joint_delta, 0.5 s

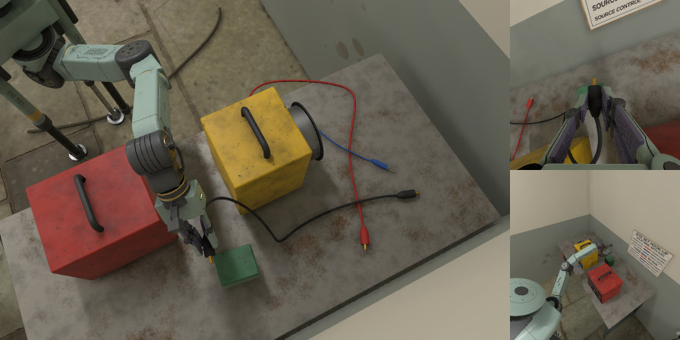R joints -26 111 71 59 92 82 6, 947 -106 249, 56 -20 -80, -61 -76 -24, 23. Torso joints 564. Base. Camera 1130 -141 1082, -23 26 -94, 78 63 -1

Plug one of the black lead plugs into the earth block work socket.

R343429553786595441284477 B500500500
